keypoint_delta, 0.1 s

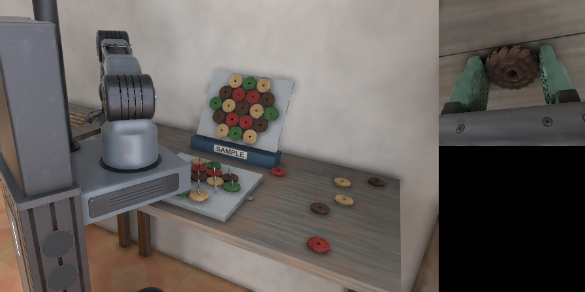R -426 509 1320, 0 100 1, -89 0 46, 55. Base. Camera 524, 2 37 93, 100 -6 0

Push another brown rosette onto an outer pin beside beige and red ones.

R500498500491500505509500496 B500500500
